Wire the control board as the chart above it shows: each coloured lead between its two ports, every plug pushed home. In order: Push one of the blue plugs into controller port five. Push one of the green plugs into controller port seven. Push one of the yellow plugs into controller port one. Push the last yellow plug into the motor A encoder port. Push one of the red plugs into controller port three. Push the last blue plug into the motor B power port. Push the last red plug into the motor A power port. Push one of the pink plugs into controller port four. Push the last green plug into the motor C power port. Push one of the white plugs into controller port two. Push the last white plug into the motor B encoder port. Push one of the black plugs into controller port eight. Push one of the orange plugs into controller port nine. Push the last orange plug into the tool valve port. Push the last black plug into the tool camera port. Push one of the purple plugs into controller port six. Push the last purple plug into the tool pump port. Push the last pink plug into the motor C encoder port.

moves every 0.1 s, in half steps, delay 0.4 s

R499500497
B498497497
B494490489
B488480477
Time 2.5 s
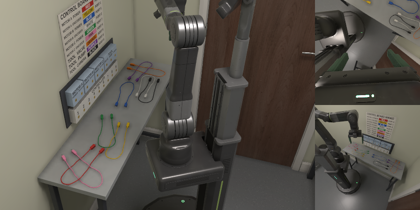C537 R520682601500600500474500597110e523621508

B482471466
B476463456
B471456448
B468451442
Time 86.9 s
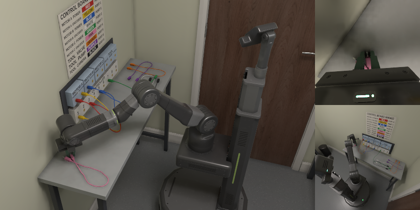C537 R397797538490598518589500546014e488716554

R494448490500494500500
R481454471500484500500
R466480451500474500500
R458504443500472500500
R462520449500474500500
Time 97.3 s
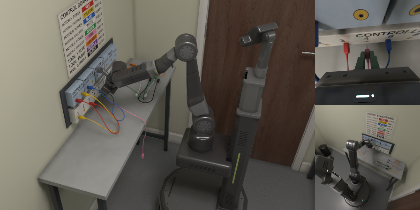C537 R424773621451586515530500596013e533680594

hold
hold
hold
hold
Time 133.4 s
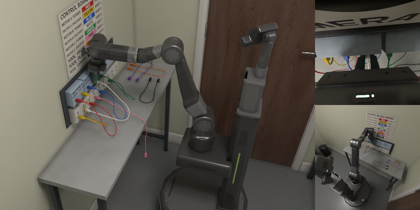C537 R420747623485599505530500596013e518686597

hold
R502498501
hold
hold
hold
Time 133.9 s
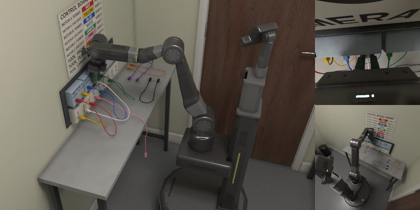C537 R420747623484599505529500596013e518685597

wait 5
R502498501500500500515
R502498501500500500512
hold
hold
hold
hold
R505484498
R512454499500502500500
R528440515501512503500
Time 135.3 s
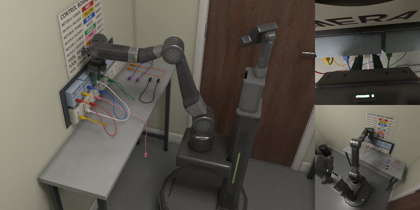C537 R420747623484599505529500596025e518685597

R557454552504530506500
R581480581505546509500
R588508595505552509500
R585530596506554507500
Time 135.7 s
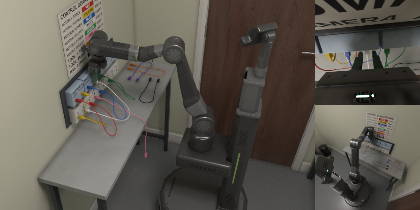C537 R422740624484599506533500594025e521684597

R583544595507554508500
R583552592510554507500
R583556592511554505500
R581558591509554504500
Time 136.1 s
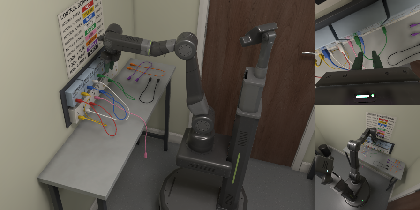C537 R440740643482597515565500576025e536679599

R582558589509554504500
R580560589512554503500
R579562590513554502500
R577564590511554501500
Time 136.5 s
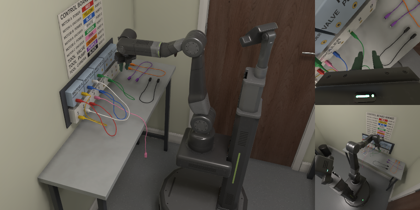C537 R458752663486595528590500544025e543678601

R575564589512552499500
R568568585510546498500
R557574576507536499500
R540572561505524498500
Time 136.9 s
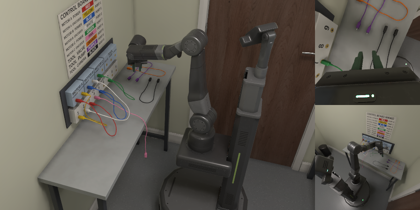C537 R475766683498592538600500505025e542679605

R522560542
R509542522503502499500
R503520508
hold
